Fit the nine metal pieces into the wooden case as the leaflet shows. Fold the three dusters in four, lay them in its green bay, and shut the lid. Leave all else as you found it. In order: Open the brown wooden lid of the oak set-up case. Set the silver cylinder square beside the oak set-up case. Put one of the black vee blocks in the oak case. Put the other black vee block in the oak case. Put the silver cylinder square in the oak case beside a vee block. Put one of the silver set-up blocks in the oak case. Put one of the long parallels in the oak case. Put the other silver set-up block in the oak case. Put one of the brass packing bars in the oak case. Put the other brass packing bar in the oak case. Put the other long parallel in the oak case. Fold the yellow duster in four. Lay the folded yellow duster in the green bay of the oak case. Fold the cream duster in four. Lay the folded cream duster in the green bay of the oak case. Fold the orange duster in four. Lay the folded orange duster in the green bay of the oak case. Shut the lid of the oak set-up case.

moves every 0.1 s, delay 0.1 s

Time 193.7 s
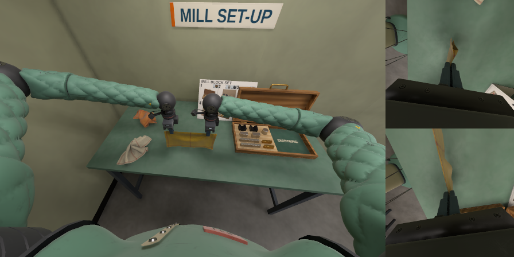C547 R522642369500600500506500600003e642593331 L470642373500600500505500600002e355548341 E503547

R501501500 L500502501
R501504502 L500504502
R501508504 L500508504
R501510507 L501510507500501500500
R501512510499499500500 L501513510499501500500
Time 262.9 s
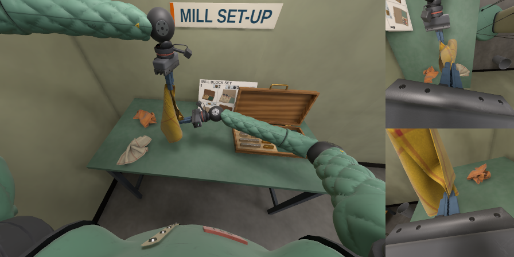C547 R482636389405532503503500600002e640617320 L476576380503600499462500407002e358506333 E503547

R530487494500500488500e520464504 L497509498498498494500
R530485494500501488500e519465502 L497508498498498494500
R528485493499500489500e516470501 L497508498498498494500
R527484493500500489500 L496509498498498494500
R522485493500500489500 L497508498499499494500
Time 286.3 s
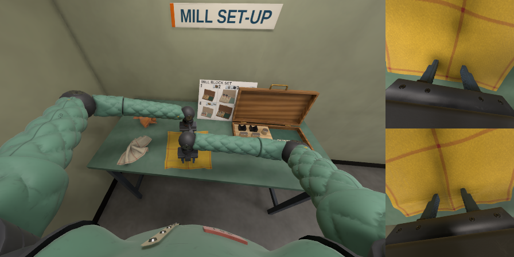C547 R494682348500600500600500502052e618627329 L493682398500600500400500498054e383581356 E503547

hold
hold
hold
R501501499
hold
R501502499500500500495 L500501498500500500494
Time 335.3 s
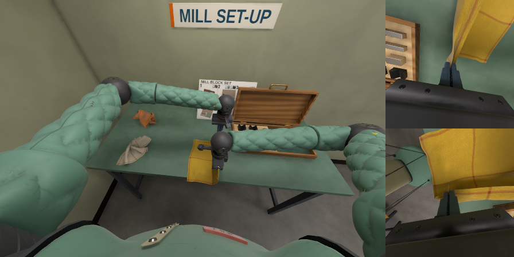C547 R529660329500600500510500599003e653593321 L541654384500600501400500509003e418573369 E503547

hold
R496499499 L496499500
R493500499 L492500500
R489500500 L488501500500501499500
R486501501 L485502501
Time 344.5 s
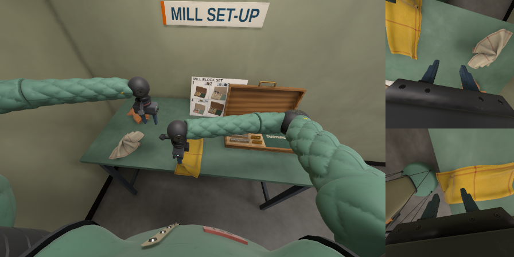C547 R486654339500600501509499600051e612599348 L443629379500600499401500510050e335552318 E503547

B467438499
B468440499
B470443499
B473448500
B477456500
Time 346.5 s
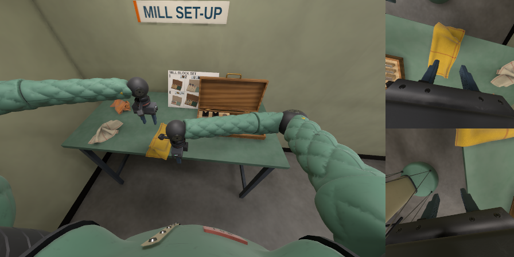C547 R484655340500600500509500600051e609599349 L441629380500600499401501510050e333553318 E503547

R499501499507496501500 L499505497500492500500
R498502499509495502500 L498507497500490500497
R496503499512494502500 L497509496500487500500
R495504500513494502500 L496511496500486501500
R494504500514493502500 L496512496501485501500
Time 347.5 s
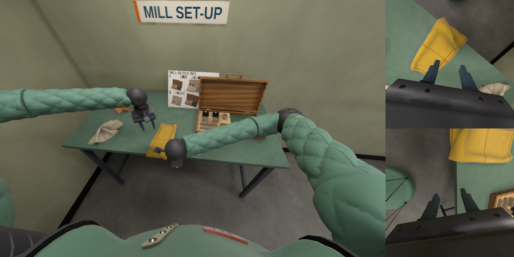C547 R479658341491592538491462592051e606598351 L437640377500600500405500468047e331557315 E503547

R494503499515492503500 L496513495500484500500
R495503499514493503500e496497502 L496512496500485500500
R495502500514493502500e495498502 L496512496500485501500
R495502500514493502500e494498502 L495512496500485501500
R494503499514493502500e495502501 L496512496500485500500
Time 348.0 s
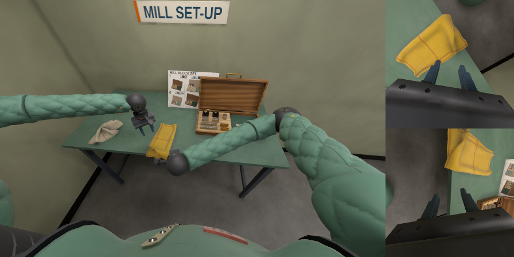C547 R476660341481580557482440578051e603598352 L435647376500600499418500443044e330560314 E503547

R494503499514493502500e494502501 L496512496500484500500
R493505500515494503500 L496512496501484500500
R492508501515496504500 L496512496501484500497
R490512501515498505500 L496512495500485500500
R488515501515499505500 L496511495500485500500
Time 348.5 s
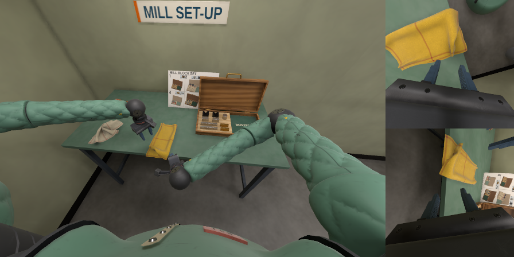C547 R472663342471562573478421557051e599601352 L432654374500600500437500422044e329564311 E503547

R487517502515500506500e482519497 L496512496500484500500
R488517503515500506500 L496512496500484500500
R488517503515500506500 L496512496500484501500
R489516502514500506500 L496511496500485501500e502505502
R491514501513500506500 L497510496500487500500e501503501
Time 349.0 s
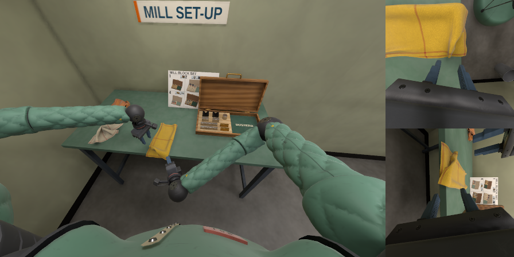C547 R466672344465537586486407534051e590612349 L430661373500600500462500408041e328567309 E503547

R493512501511500505500e492521490 L497508497500489500500
R494508500508500503500e499523487 L498506497500491500500
R496506499506500502500e502520488 L499504498500494500500
Re502510493
L500499499500499500500
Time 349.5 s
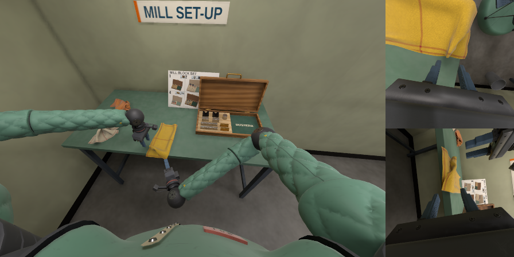C547 R461679344463518591493402517051e587623344 L428666372500600500479500402041e328568309 E503547

hold
hold
L503501498
L505504498
R501499499 L508509498
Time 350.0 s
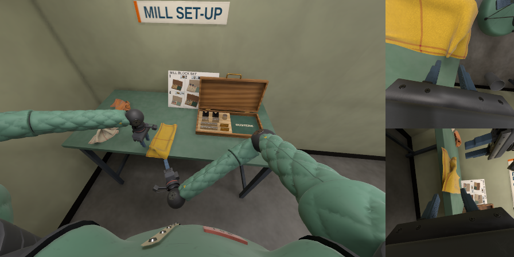C547 R461679344463518591493402516051e587624343 L428667372500600500480500402041e328569309 E503547

L509512498501500501500
L511515498
L511517498
L508517498
L505516498
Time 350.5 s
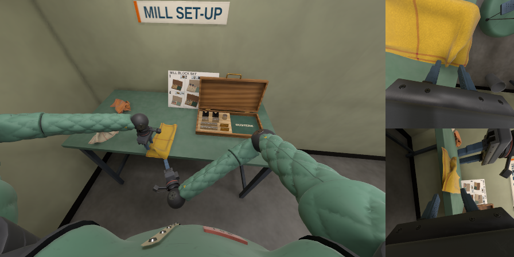C547 R461679344463518591493402516051e587624343 L432674371500600500480500402041e331573313 E503547

L502512498
L501508498
L500503499
hold
hold
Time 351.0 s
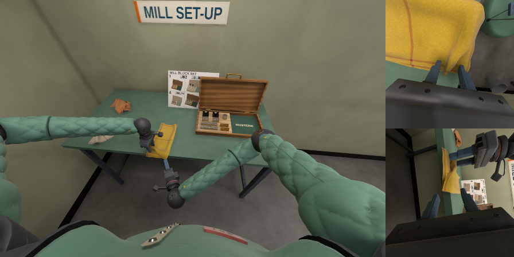C547 R461679344463518591493402516051e587624343 L433680371500600500480500402041e332576314 E503547

hold
L501498499500500500489
hold
hold
L501499499
L501499499500500500489e503498505
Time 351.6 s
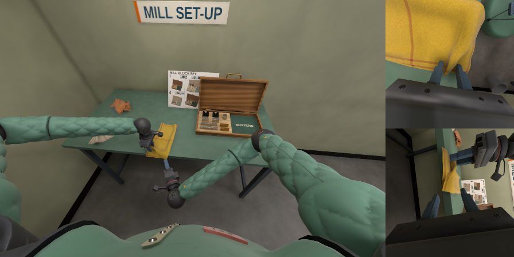C547 R461679344463518591493402516051e587624343 L433680371500600500480500402030e332576314 E503547

hold
hold
hold
L501498499500500500490
hold
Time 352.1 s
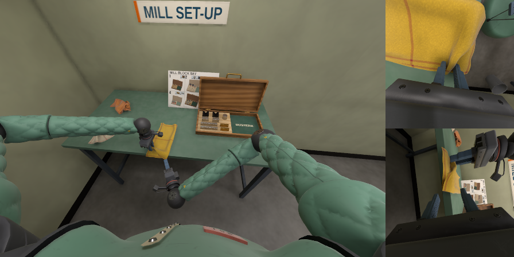C547 R461679344463518591493402516051e587624343 L433680371500600500480500402019e332575314 E503547

hold
hold
L501499499500500500494
L501499499500500500494
hold
hold
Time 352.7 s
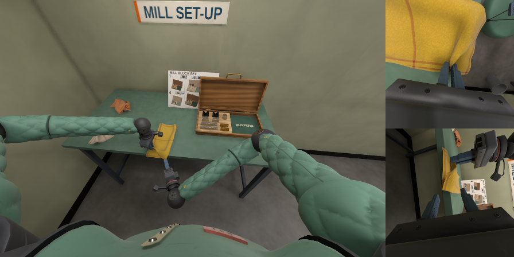C547 R461679344463518591493402516051e587624343 L433680371500600500480500402008e332575314 E503547

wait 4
L501495499
L501492499
L502489500
L502486501
L503482502
L503480502
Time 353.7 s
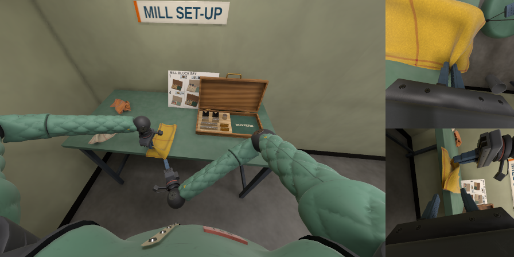C547 R461679344463518591493402516051e587624343 L434677372500600500480500402008e332574314 E503547

L503481501
L502484500
L502487500
L502490500501500501500
L502494500
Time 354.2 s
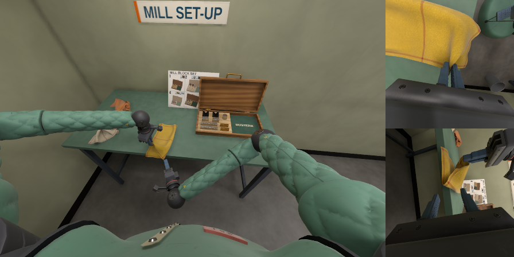C547 R461679344463518591493402516051e587624343 L434669373500600500480500402008e331571314 E503547

hold
hold
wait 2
L501498499498500501500
L501498499496500502500
L501499499493500503500
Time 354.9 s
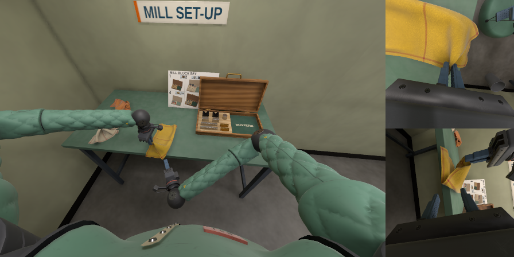C547 R461679344463518591493402516051e587624343 L435667373499600500480500402008e332571314 E503547

L501499498491500505500e514498519
L502499498488500506500
L502498499487500507500
L502498498486500508500
L502498497485500508500
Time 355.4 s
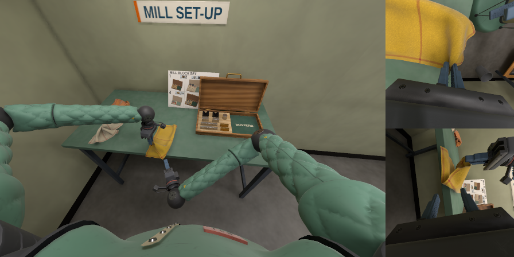C547 R461679344463518591493402516051e587624343 L435668373491598483481481404008e338570322 E503547

L502498498485500508500
L502498498486500508500
L502497498486500508500
L502497498486500508500
L502497499488500507500
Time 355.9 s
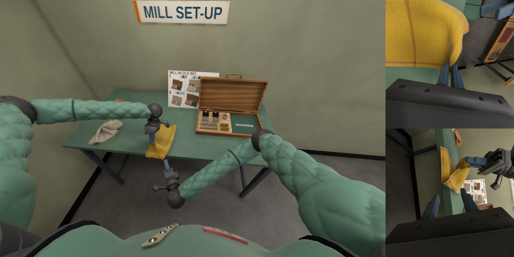C547 R461679344463518591493402516051e587624343 L435667372478588458486454412008e348572333 E503547

L501497499490500506500
L501498498492500504500
L501498498494500503540
L501498498497500502540
L501498499499500501540
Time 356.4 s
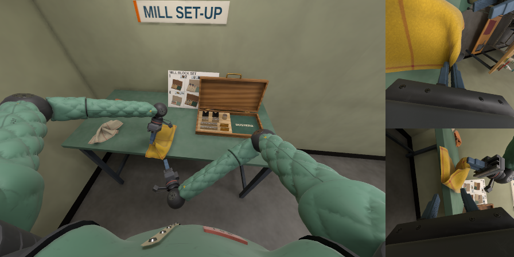C547 R461679344463518591493402516051e587624343 L436667372470577444490439422008e355573339 E503547

L501498499500500500540
L501498499501500500522
hold
L501499499500500500500
hold
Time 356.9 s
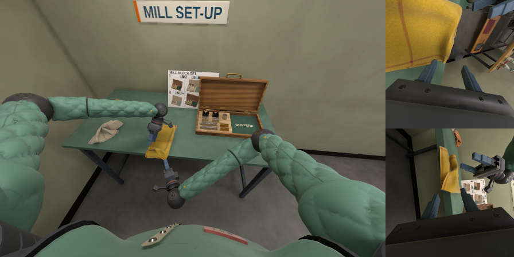C547 R461679344463518591493402516051e587624343 L436666372470577443491439422060e355573339 E503547

hold
hold
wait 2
L501498500501502499500
L501499500501504498500
L502499500501507497500
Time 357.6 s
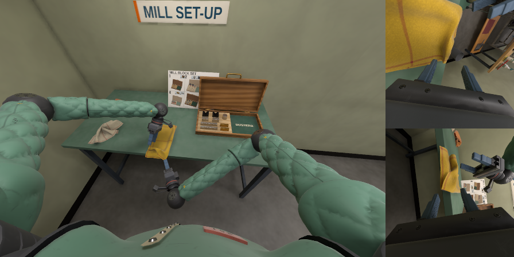C547 R461679344463518591493402516051e587624343 L436667372469577444489439422060e355573339 E503547

L502499501502509496500
L503499502502512494500e503497503
L503499502502513493503
L503500502503514493500
L503500502503514493500
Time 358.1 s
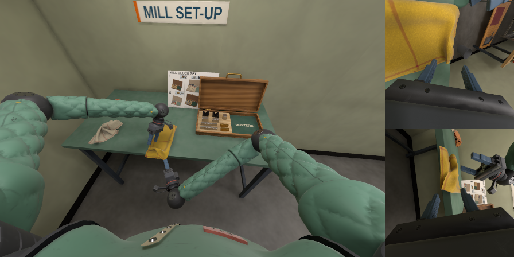C547 R461679344463518591493402516051e587624343 L436667373467581451471442424060e355572339 E503547

L503499502503514493500
L504499503503515493500
L504499503503515493500
L504500502503514492500
L504500502503514492500
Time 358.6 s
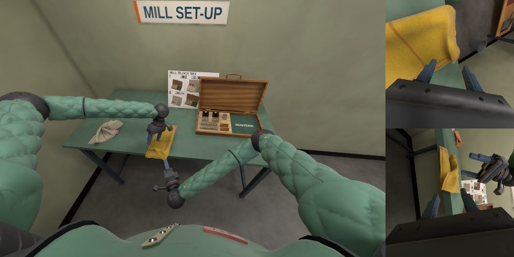C547 R461679344463518591493402516051e587624343 L438668375467587464445451432063e353571338 E503547

L504499502503514493503
L504499502503514493500
L504499502503514493500
L504500502502514493500
L505499502502514493500e498497499
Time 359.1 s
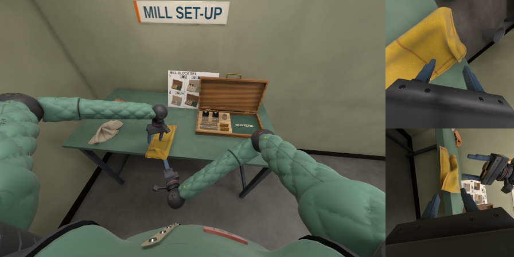C547 R461679344463518591493402516051e587624343 L439668377472593476424463446066e350571336 E503547

L504500502503514493500
L504499502503514493500
L504500501503515493500
L504499501503514493503
L505500501503514493500
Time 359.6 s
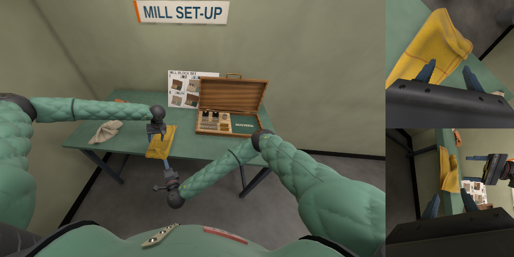C547 R461679344463518591493402516051e587624343 L441669378479597487409476467066e347569333 E503547

L505500501502514492500
L504500502503514492500
L504499502503514493500
L504500501503514493500
L504500501503514493500
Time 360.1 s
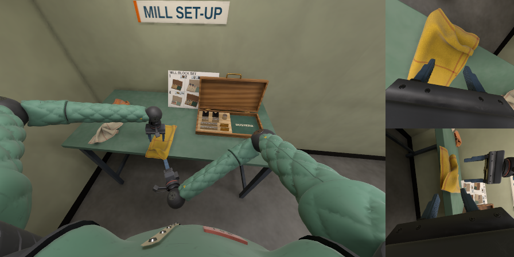C547 R461679344463518591493402516051e587624343 L443669379490599496401490491069e343570329 E503547

L505503501502513493500
L507507501502511494500
L505515500501506497500e505507504
L502519500e507508506
L501517500e507508506
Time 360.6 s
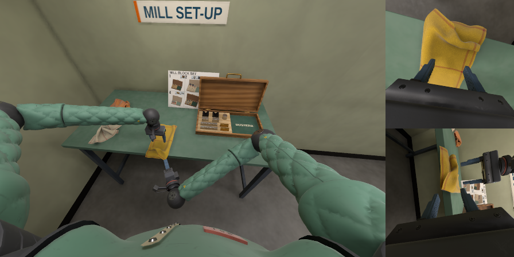C547 R461679344463518591493402516051e587624343 L445673381500600500401500510069e341572326 E503547

L501512499
L501505499
L501501498
hold
hold
